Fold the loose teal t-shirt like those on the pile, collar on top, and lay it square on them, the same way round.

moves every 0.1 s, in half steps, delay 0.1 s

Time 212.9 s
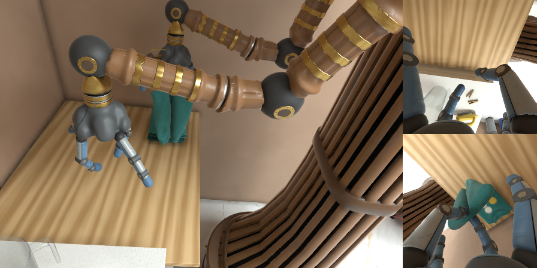C539 R492630476500599485496515599003t500486676i615500677m501509673r384500677e594581480 L458627377500600500557500582042t500531679i646500657m500469678r354500657e561572387

R507502472482500500500t500509495
R507502475483500499500
R507502478486502499500
R506502479487502501500m499491495
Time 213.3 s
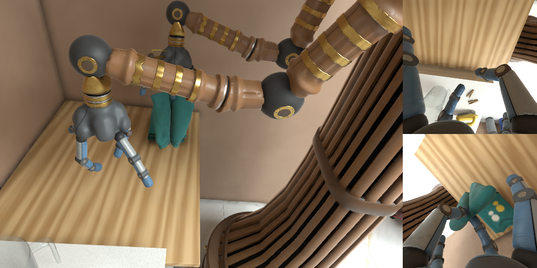C539 R492631470501596473497527596003t500487676i615500677m501509673r384500677e595582480 L458627377500600500557500582042t500531679i646500657m500469678r354500657e561572387

R506502479487500501500
R504502483489500499500
R503500492
R503498497
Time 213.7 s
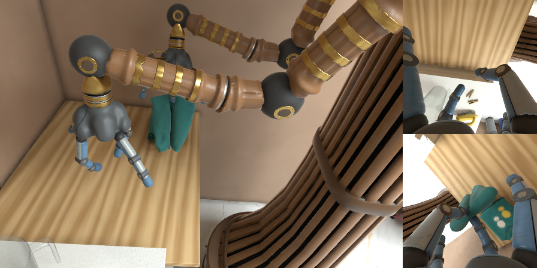C539 R493631467501594466497534594003t500486676i615500677m501509673r384500677e595582480 L458627377500600500557500582042t500531679i646500657m500469678r354500657e561572387

hold
hold
hold
hold
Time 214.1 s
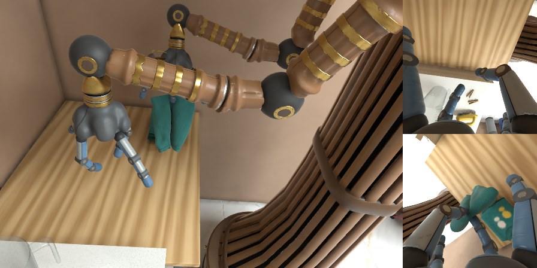C539 R493631467501594466497534594003t500486676i615500677m501509673r384500677e595582480 L458627377500600500557500582042t500531679i646500657m500469678r354500657e561572387

hold
hold
hold
hold
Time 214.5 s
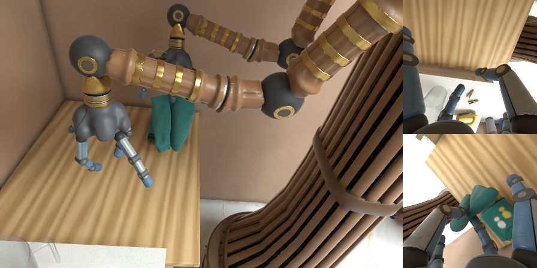C539 R493631467501594466497534594003t500486676i615500677m501509673r384500677e595582480 L458627377500600500557500582042t500531679i646500657m500469678r354500657e561572387

hold
hold
hold
hold
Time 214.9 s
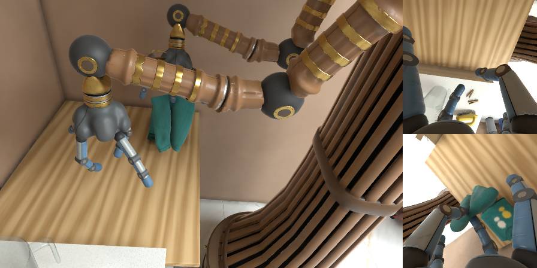C539 R493631467501594466497534594003t500486676i615500677m501509673r384500677e595582480 L458627377500600500557500582042t500531679i646500657m500469678r354500657e561572387

hold
hold
hold
hold
hold
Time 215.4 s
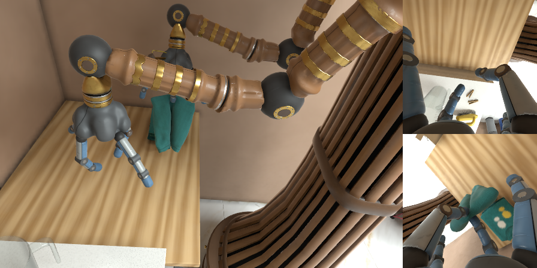C539 R493631467501594466497534594003t500486676i615500677m501509673r384500677e595582480 L458627377500600500557500582042t500531679i646500657m500469678r354500657e561572387

hold
hold
hold
hold
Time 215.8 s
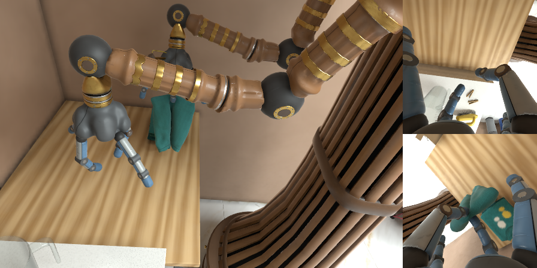C539 R493631467501594466497534594003t500486676i615500677m501509673r384500677e595582480 L458627377500600500557500582042t500531679i646500657m500469678r354500657e561572387

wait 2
R502500499 L502500499
R502510499e493512501 L502510499e494508502
R502526499e496528501 L503526500e494526502
R503540500e496540501 L503542500e496538501
R503546500e496542501 L502546499e496540501
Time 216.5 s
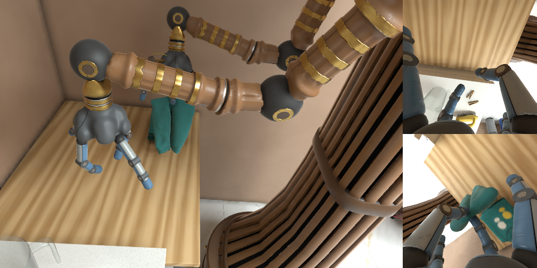C539 R493636467501594466497534594003t500486676i615500677m501509673r384500677e595587481 L458632377500600500557500582042t500531679i646500657m500469678r354500657e561577387

R502544499e496542501 L502542499e496540501
R502532499e494540500 L504532499e494538502
R503514500e494524500 L504516499e494522502
hold
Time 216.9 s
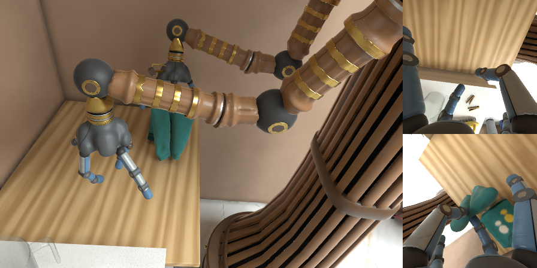C539 R493644467501594466497534594003t500486676i615500677m501509673r384500677e595595480 L458640377500600500557500582042t500531679i646500657m500469678r354500657e561585386

hold
hold
hold
R502498499
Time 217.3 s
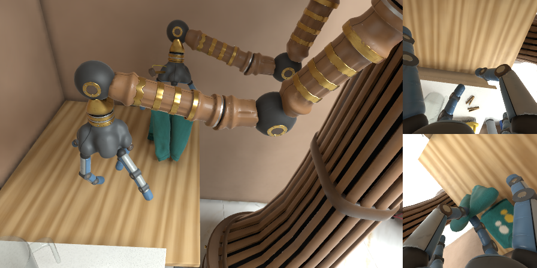C539 R493644467501594466497534594003t500486676i615500677m501509673r384500677e595595480 L458640377500600500557500582042t500531679i646500657m500469678r354500657e561585386

hold
hold
hold
hold
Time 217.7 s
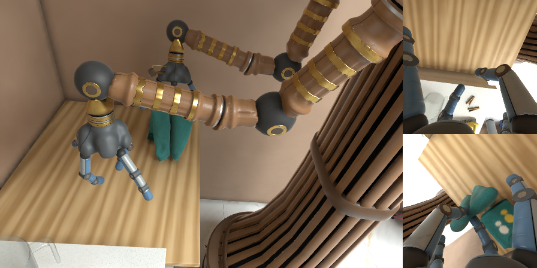C539 R493644467501594466497534594003t500486676i615500677m501509673r384500677e595595480 L458640377500600500557500582042t500531679i646500657m500469678r354500657e561585386

R503502492
R502506485
R503506479
R503506476
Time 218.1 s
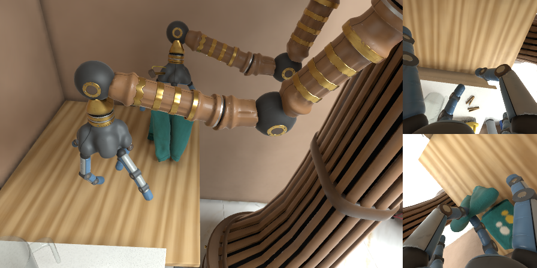C539 R493645465501594466497534594003t500486676i615500677m501509673r384500677e596595480 L458640377500600500557500582042t500531679i646500657m500469678r354500657e561585386

R503508473498498501500
R503510473
R503512473
R503512473
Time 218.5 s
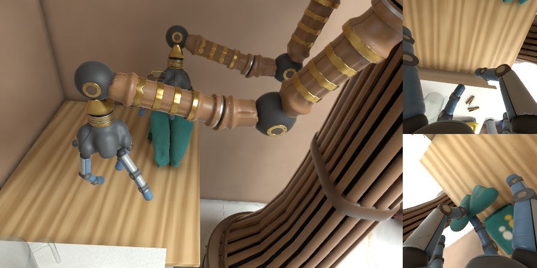C539 R493647459501594466496534594003t500486676i615500677m501509673r384500677e597595479 L458640377500600500557500582042t500531679i646500657m500469678r354500657e561585386

R502514472
R502516469
R504518468
R504518468501500502500
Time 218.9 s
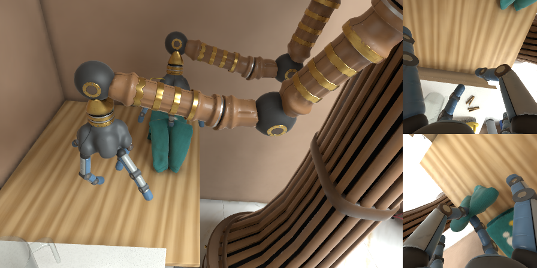C539 R493651453501594466496534594003t500486676i615500677m501509673r384500677e597595479 L458640377500600500557500582042t500531679i646500657m500469678r354500657e561585386

R505522466503500500500
R504524465503500500500
R502526463503500500500
R504526465504500502500
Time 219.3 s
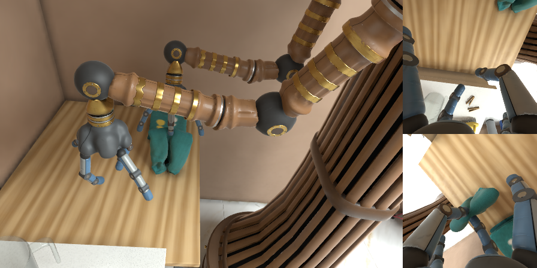C539 R494656445501595468497532595003t500486676i615500677m501509673r384500677e597595478 L458640377500600500557500582042t500531679i646500657m500469678r354500657e561585386

R505528463
R504530462501500502500
R504532462504500502500
R504534462507500502500
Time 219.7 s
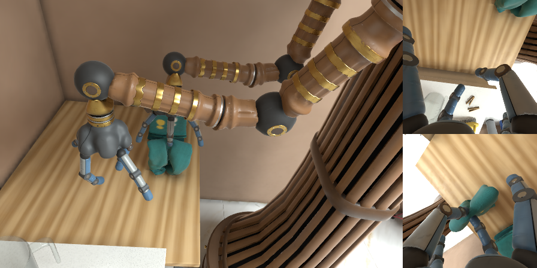C539 R494663437501595470496530595003t500486676i615500677m501509673r384500677e596595477 L458640377500600500557500582042t500531679i646500657m500469678r354500657e561585386

R503536460507500502500
R504538459506502500500
R505538461506502500500
R504538462507500502500
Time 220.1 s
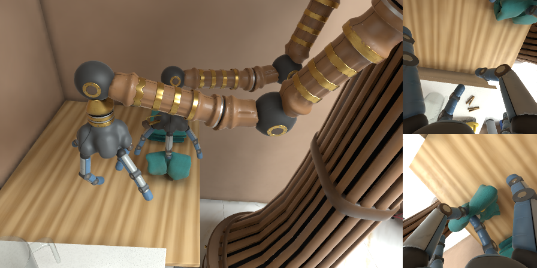C539 R494672429501597475497525597003t500486676i615500677m501509673r384500677e593594475 L458640377500600500557500582042t500531679i646500657m500469678r354500657e561585386

R503538460507500502500
R504536462507500502500
R504534462507500502500
R502530463507500502500
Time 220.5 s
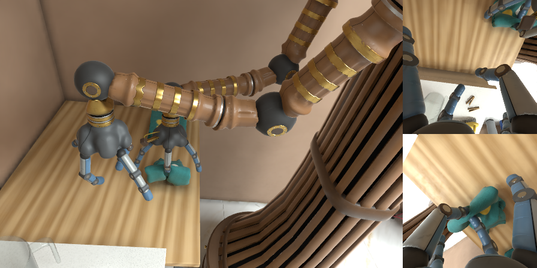C539 R494681420501598481497519598003t500486676i615500677m501509673r384500677e589593472 L458640377500600500557500582042t500531679i646500657m500469678r354500657e561585386

R505528463508500501500
R504528465510500502500
R504526465510500502500
R505524466508500501500
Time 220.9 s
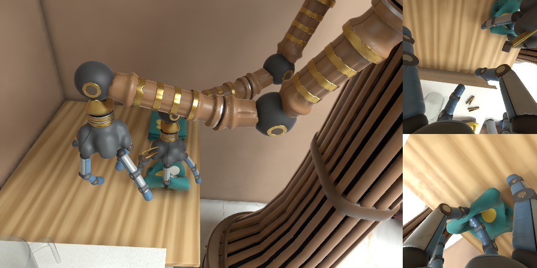C539 R495688413501599488497512599003t500486676i615500677m501509673r384500677e583592468 L458640377500600500557500582042t500531679i646500657m500469678r354500657e561585386

R504520468507500502500
R502518472507500502500
R503514473508500501500
R504510475508500501500
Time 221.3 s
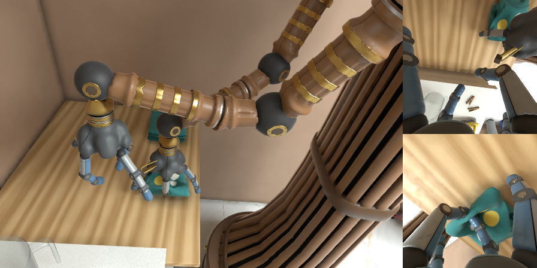C539 R495693406500600494497506600003t500486676i615500677m501509673r384500677e577589464 L458640377500600500557500582042t500531679i646500657m500469678r354500657e561585386

R503508479508500501500
R503506482507500502500
R504504483507500502500
R504504483508498501500
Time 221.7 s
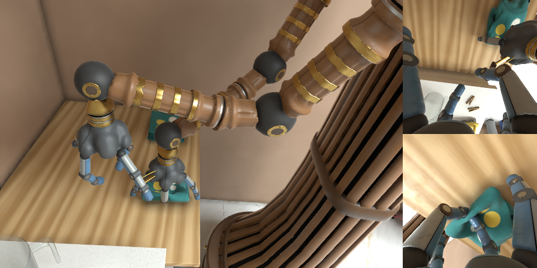C539 R495695401500600501497499600003t500487676i615500677m501509673r384500677e573587459 L458640377500600500557500582042t500531679i646500657m500469678r354500657e561585386

R501502486508500501500
R502502487506500500500
R502500490506500500500
R503500492
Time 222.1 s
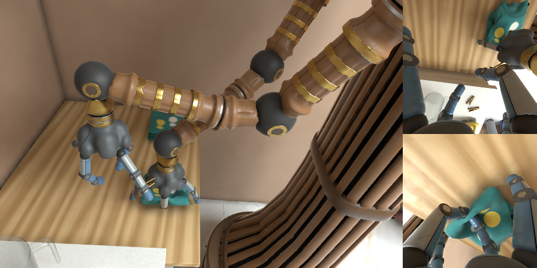C539 R495696398500600507497493600003t500487676i615500677m501509673r384500677e569585455 L458640377500600500557500582042t500531679i646500657m500469678r354500657e561585386

R502498496503500500500
R503498500
hold
hold
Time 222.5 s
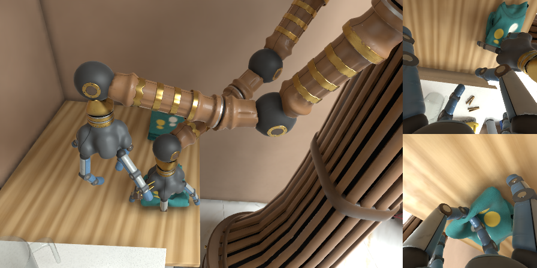C539 R495696397500600509497491600003t500487676i615500677m501509673r384500677e568584454 L458640377500600500557500582042t500531679i646500657m500469678r354500657e561585386

hold
hold
R503498503
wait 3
R503502500503500500500
R503506497508500501500
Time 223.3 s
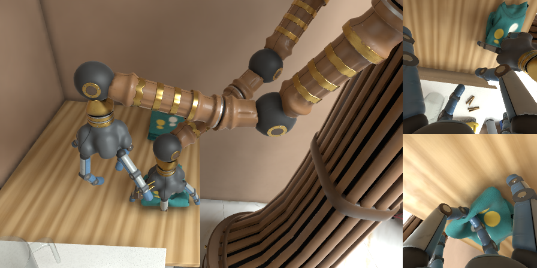C539 R495696397500600509497491599003t500487676i615500677m501509673r384500677e568584453 L458640377500600500557500582042t500531679i646500657m500469678r354500657e561585386

R503506495511500501500
R502502493511500501500
R502502496511500501500
R502500499508500501500
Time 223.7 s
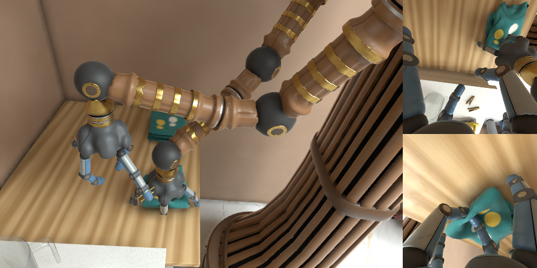C539 R495698396500598518497482598003t500487676i615500677m501509673r384500677e563580447 L458640377500600500557500582042t500531679i646500657m500469678r354500657e561585386

R503498500506500500500
hold
hold
hold
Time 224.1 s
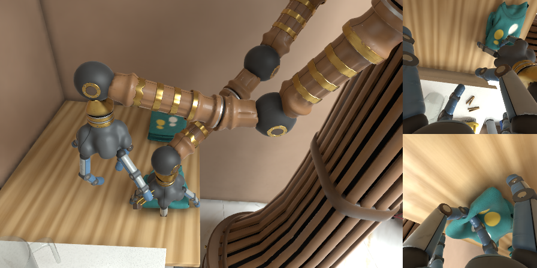C539 R495698396499598521497479598003t500487676i615500677m501509673r384500677e562578445 L458640377500600500557500582042t500531679i646500657m500469678r354500657e561585386

R501498502t500505497i508500496m499495498r492500496
Rt500497501i517500491m499505503r483500491
Rt500491502i523500487m499513505r478500487
R503496500t500491502i522500485m499514505r481500487
Rt500493502i514500489m500512504r485500489
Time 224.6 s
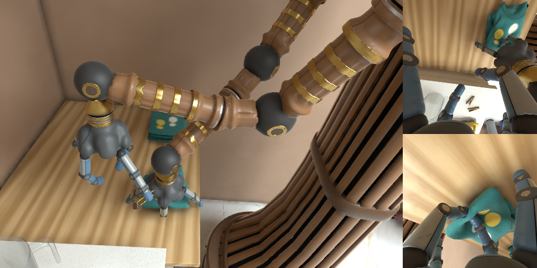C539 R495698396499598521497479598017t500481678i635500667m500517677r366500667e562578445 L458640377500600500557500582042t500531679i646500657m500469678r354500657e561585386

Ri508500493m500506502
Rt500496500m500504500
Rt500497500
Rr499500499
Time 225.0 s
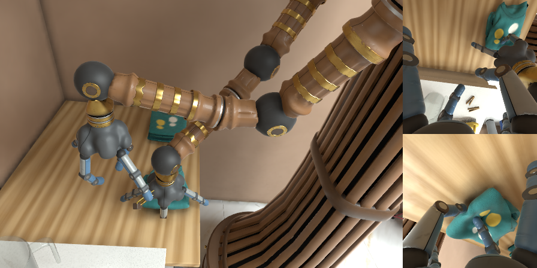C539 R495698396499598521497479598031t500475679i645500658m500525679r355500658e562578445 L458640377500600500557500582042t500531679i646500657m500469678r354500657e561585386

R501496502t500499500m500502500
R501490502498500501500t500499500
R503484503497500503500t500499500
R505474503497500505500t500499500
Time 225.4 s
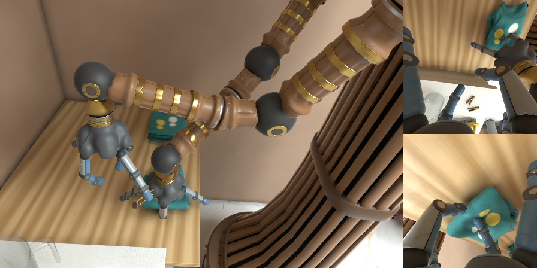C539 R495696396499598520497480598035t500473679i646500658m500527678r354500657e564580447 L458640377500600500557500582042t500531679i646500657m500469678r354500657e561585386

R507464502t500499500m500501500
R507462502498498504500
R506462500498498504500
R507468502498500504500
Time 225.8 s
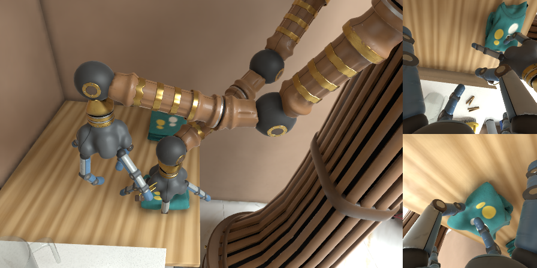C539 R496688396495598518497482598036t500472679i646500658m500528678r354500657e570584453 L458640377500600500557500582042t500531679i646500657m500469678r354500657e561585386

R507476502498500507500
R510482502498498510500
R514486501498496513500
R518488503499498514500
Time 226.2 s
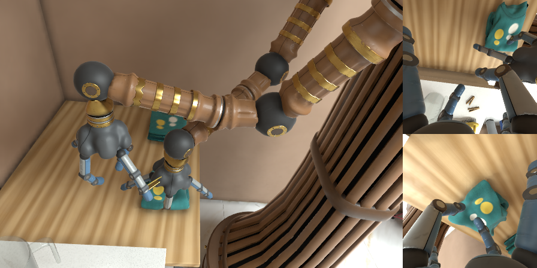C539 R497684396488598515497484599036t500472679i646500658m500528678r354500657e577588457 L458640377500600500557500582042t500531679i646500657m500469678r354500657e561585386

R522488504499498514500
R525488504499498514500
R528490505498498515500
R531490505498498515500
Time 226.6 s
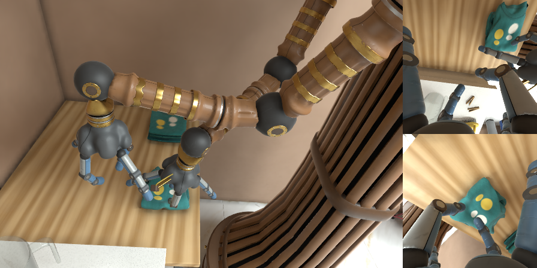C539 R502681396477596514497485599036t500472679i646500658m500528678r354500657e587592462 L458640377500600500557500582042t500531679i646500657m500469678r354500657e561585386

R534492505499498514500
R537494505499498514500
R539496505499496517500
R541496507499496517500
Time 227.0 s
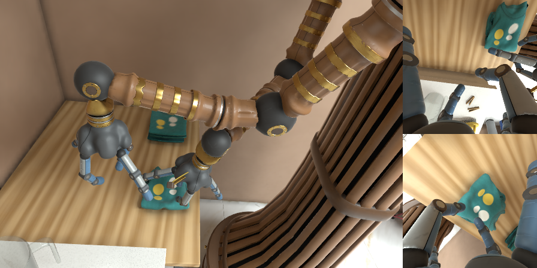C539 R509680397467593512497486599036t500472679i646500658m500528678r354500657e598594467 L458640377500600500557500582042t500531679i646500657m500469678r354500657e561585386

R541498507499498514500
R527500503
hold
hold
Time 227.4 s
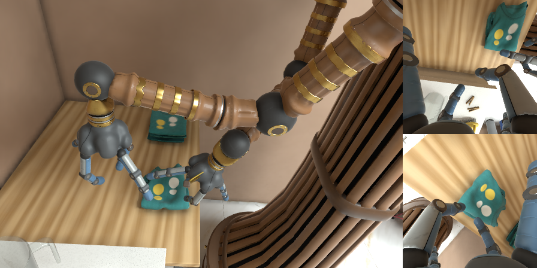C539 R514680398461591511497486599036t500472679i646500658m500528678r354500657e605595470 L458640377500600500557500582042t500531679i646500657m500469678r354500657e561585387

hold
hold
hold
R504506502500498500500
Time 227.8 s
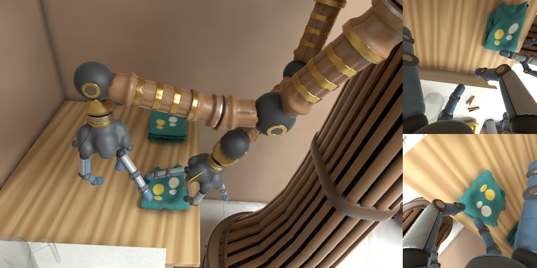C539 R514680398461591511497486599036t500472679i646500658m500528678r354500657e605595470 L458640377500600500557500582042t500531679i646500657m500469678r354500657e561585386

R504516502500496500500
R501522502500494500500
R500524500500494500500
R502526499500494500500
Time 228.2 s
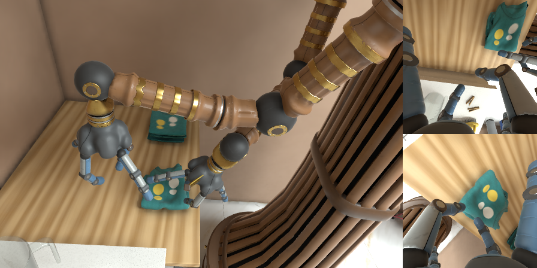C539 R514684398461591510493486599036t500472679i646500658m500528678r354500657e605595470 L458640377500600500557500582042t500531679i646500657m500469678r354500657e561585386

R502528499499492498500
R502526499499492498500
R501526502500492500500
R503526500
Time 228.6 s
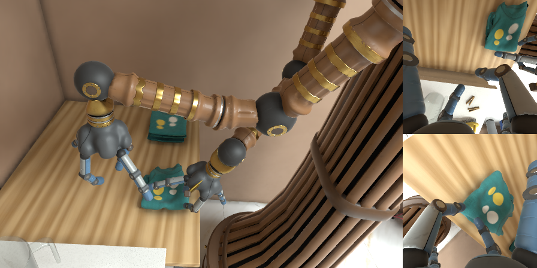C539 R514691397461592508487486598036t500472679i646500658m500528678r354500657e603595470 L458640377500600500557500582042t500531679i646500657m500469678r354500657e561585386

R501524502
R501522502
R501520502
R501516502
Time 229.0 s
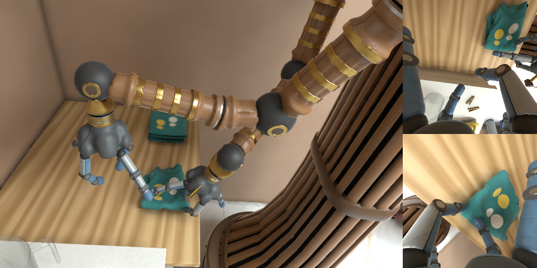C539 R514696397461592508487486598036t500472679i646500658m500528678r354500657e602595469 L458640377500600500557500582042t500531679i646500657m500469678r354500657e561585386

R501514502
R501512502
R500508500
R500504500
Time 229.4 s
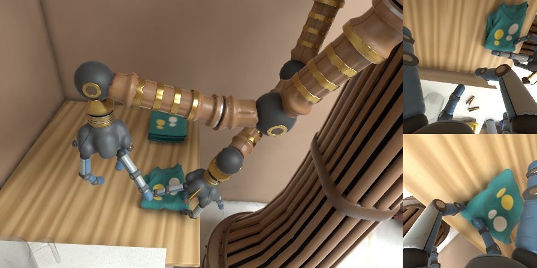C539 R514699397461592508487486598036t500472679i646500658m500528678r354500657e601595468 L458640377500600500557500582042t500531679i646500657m500469678r354500657e561585386

Rm500501501
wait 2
R501500502
R501502502
hold
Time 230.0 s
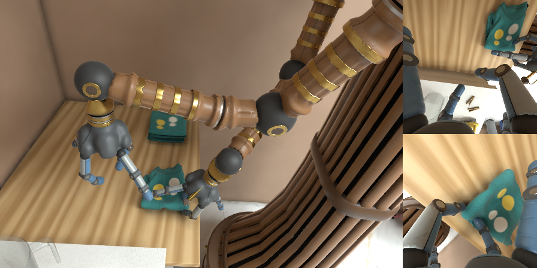C539 R513699397461592508487486598037t500472679i646500658m500529679r354500657e600595468 L458640377500600500557500582042t500531679i646500657m500469678r354500657e561585386

R501500502
R501500502
R501502502
hold
R500500500
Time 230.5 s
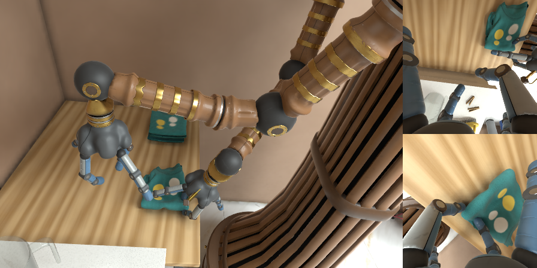C539 R513700397461592508487486598037t500472679i646500658m500528679r354500657e600595468 L458640377500600500557500582042t500531679i646500657m500469678r354500657e561585386

R498502501
Rm500500499
Rt500502499m500496498
Rt500507497i495500504m500489495r505500504
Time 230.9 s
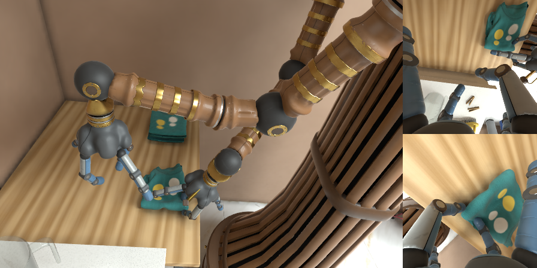C539 R513700397461592508487486598036t500473678i646500658m500528678r354500657e600595468 L458640377500600500557500582042t500531679i646500657m500469678r354500657e561585386

R501504502t500512495i492500506m500482492r507500506
Ri492500506r508500506
Rt500501500i492500506m500497499r508500506
R501502502t500496502i492500506m500505503r508500506
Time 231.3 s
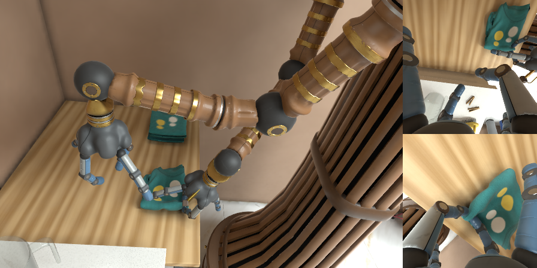C539 R513700397461592508487486598012t500482674i637500664m500513672r363500664e600595468 L458640377500600500557500582042t500531679i646500657m500469678r354500657e561585386

R501504502t500495503i492500505m500507505r508500505
R498504501i493500504m500506504r508500505
Ri496500503r504500503
R500504503i500500501m500503502r500500501
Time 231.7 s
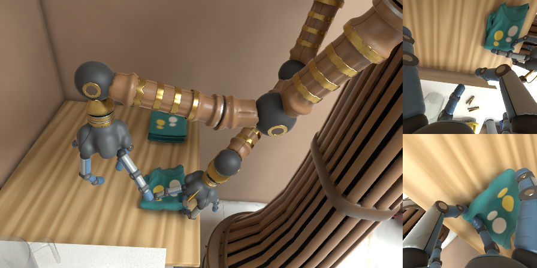C539 R513701397461592508486486598018t500481676i629500670m500518675r371500670e599595467 L458640377500600500557500582042t500531679i646500657m500469678r354500657e561585386

Rt500500501i500500501m500499500r501500500
Rt500501500i495500503m500497499r504500502
Rt500505498m500492496r504500502
Rt500508496i495500503m500487493r507500504
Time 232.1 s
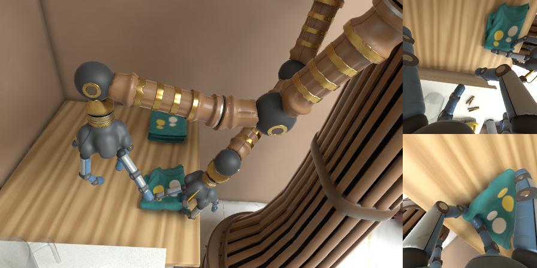C539 R513701397461592508487486598013t500482675i626500672m501515674r374500672e599595467 L458640377500600500557500582042t500531679i646500657m500469678r354500657e561585387

Ri494500503r508500504
Ri494500503m499491495r508500504
hold
Rt500505498i496500502r503500502
